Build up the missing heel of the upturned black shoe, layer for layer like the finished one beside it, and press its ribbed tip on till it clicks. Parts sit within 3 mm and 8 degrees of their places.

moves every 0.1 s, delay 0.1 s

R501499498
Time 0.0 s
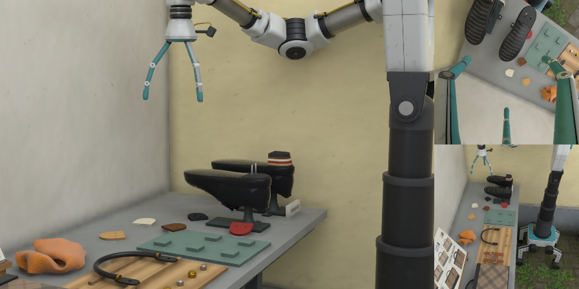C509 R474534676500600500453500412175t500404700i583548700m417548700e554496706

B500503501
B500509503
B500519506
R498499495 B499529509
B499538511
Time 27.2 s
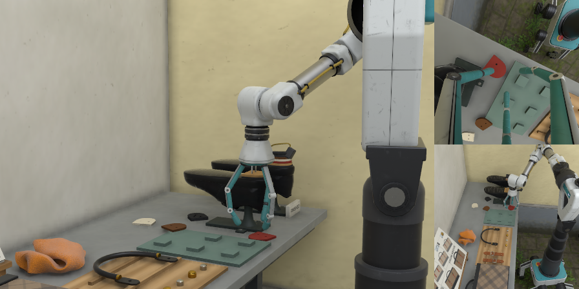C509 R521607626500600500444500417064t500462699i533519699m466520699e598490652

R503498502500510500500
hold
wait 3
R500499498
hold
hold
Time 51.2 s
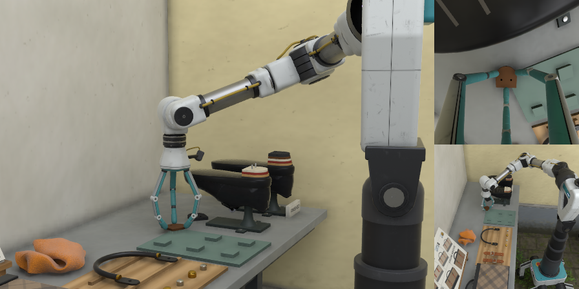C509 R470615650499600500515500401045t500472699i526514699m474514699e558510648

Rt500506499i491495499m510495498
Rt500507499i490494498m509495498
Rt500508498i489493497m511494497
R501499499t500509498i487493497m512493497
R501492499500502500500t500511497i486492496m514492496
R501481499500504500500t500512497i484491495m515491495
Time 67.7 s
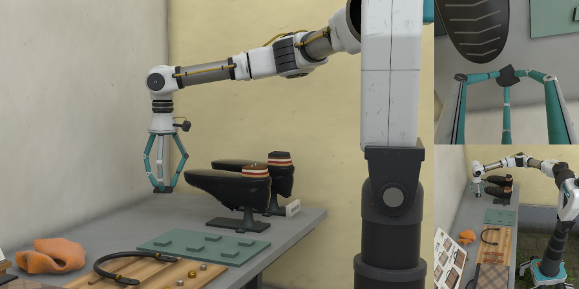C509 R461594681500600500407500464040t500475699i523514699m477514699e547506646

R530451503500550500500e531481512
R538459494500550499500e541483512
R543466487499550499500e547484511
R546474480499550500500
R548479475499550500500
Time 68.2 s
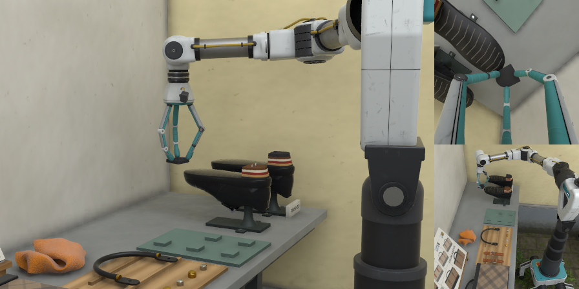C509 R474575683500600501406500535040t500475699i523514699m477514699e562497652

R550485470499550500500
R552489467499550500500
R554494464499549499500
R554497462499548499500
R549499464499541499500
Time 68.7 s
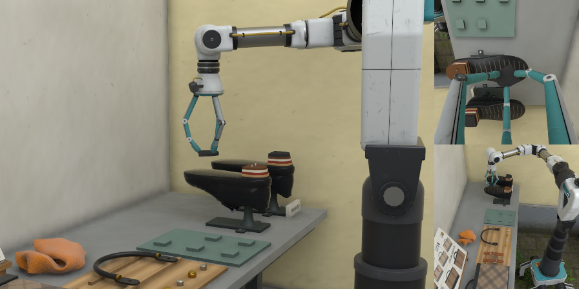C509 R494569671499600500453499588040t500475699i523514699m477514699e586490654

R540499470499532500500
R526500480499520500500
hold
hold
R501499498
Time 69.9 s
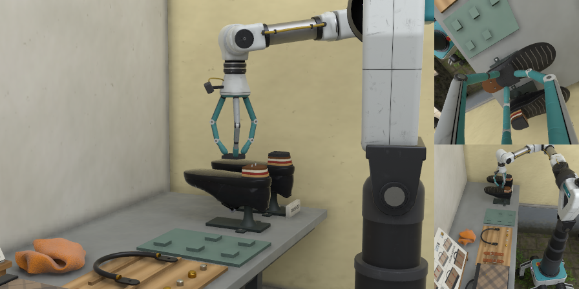C509 R510570660500600499494500600040t500475699i523514699m477514699e601484651

R534499488
R528501489
R521502492500501500500
R513505495
R507506497
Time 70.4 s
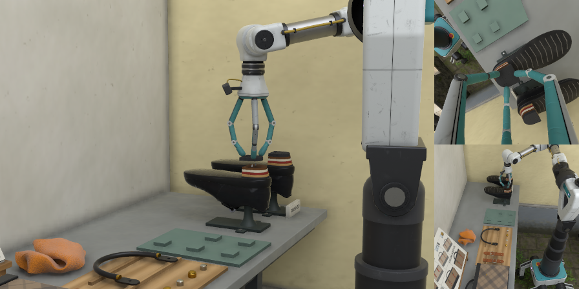C509 R521570656500600500495500600040t500475699i523514699m477514699e612479648

R503508498
R501508498
hold
hold
hold
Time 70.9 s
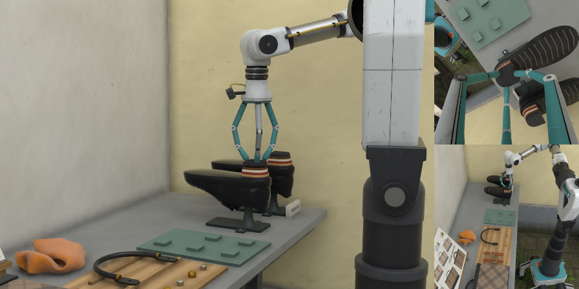C509 R523573656500600500496500600040t500475699i523514699m477514699e612478647

R500500499
R500497499
R500497499500499500500
R499497499
R500498498500499500500
R500500498
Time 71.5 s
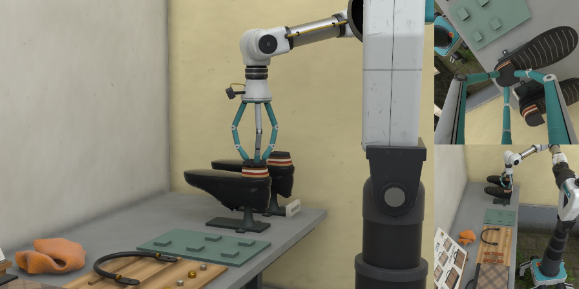C509 R523573656500600500495500600040t500475699i523514699m477514699e612478647

R500502499
R501503499
R501502499
hold
hold
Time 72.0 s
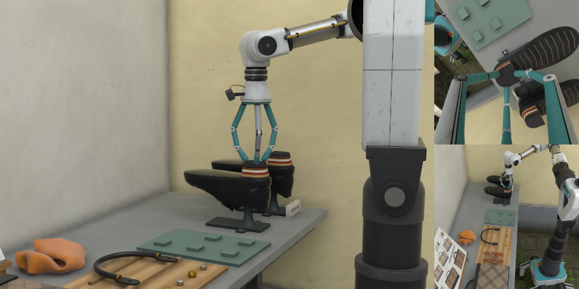C509 R523574656500600500494500600040t500475699i523514699m477514699e612479648

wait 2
R500502498
R500504498
R500506498
R501508499
R501510499
R501511499
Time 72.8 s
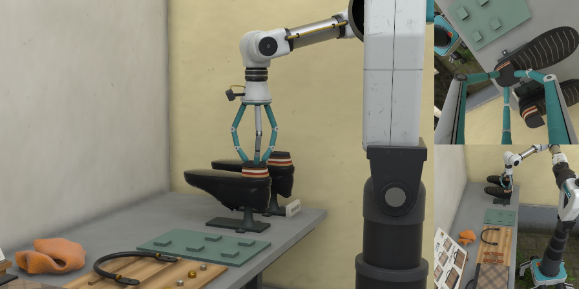C509 R523574656499600500495500600040t500475698i522514699m476514699e612479648

hold
hold
R500505499
R501501499
R501497499
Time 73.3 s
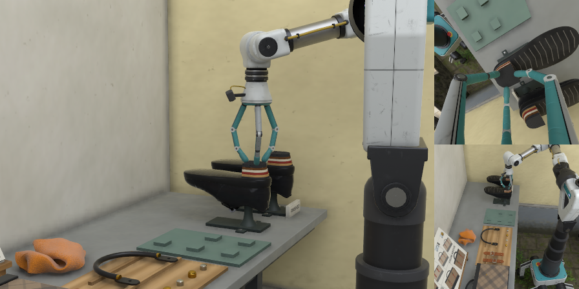C509 R523574656499600500495500600040t500475698i523514699m476514698e612479648

R501495498
R501494498
hold
hold
hold
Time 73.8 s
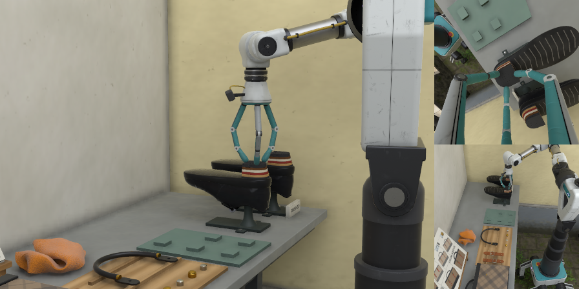C509 R523574656500600500495500600040t500475699i523514699m477513699e612478648

Rt500504498i491494497m509495497
Rt500484501i510505500m490506500
Rt500471501i524513501m477514501
Rt500471502i528516502m473516502
Rt500486500
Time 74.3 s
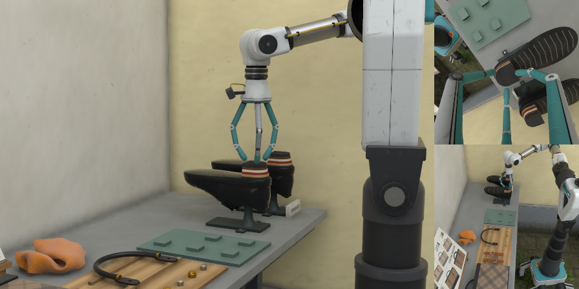C509 R523573656500600500495500600066t500458700i533519699m467519699e612478647

hold
Rm499500500
R501498499
R501493499
R501484498
R505469496
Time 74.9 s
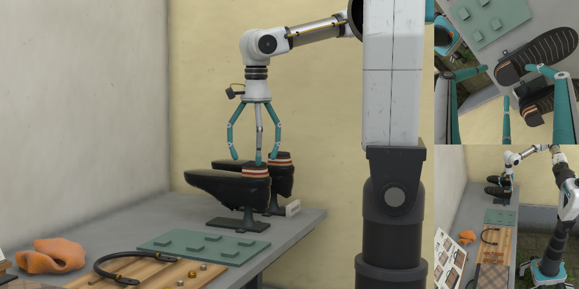C509 R523573656500600500494500600099t500444700i548528700m452528700e612478647

R509456494e517495493
R514453492e521494491
R517459491e520495491
R514473492
R508486495
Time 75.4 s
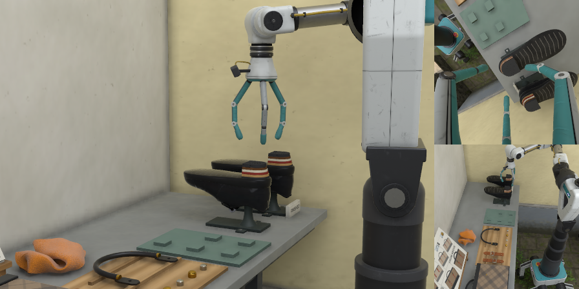C509 R526558654499600500495500600099t500444700i548528700m452528700e618476645

hold
hold
hold
hold
hold
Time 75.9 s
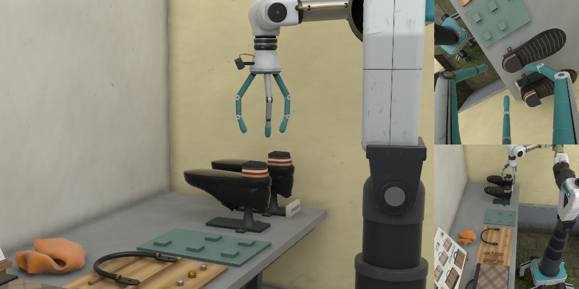C509 R528554653500600500494500600099t500444700i548528700m452528700e620476644

hold
hold
hold
hold
hold
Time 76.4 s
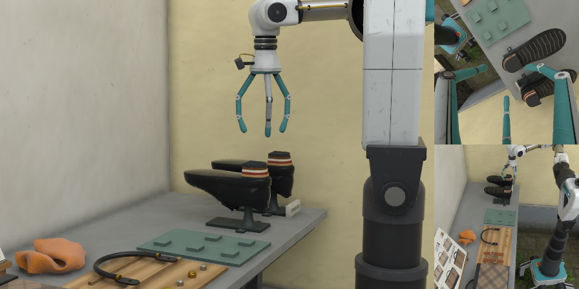C509 R528554653500600500495500600099t500444700i548528700m452528700e620476644

hold
hold
hold
hold
hold
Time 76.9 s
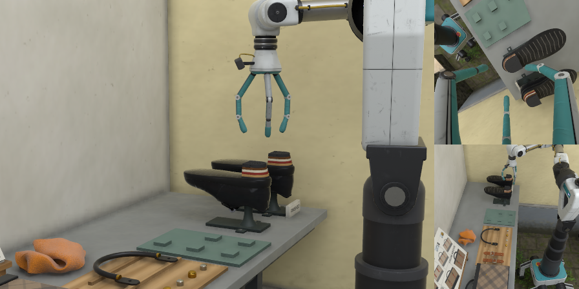C509 R528554653500600500495500600099t500444700i548528700m452528700e620476644

done
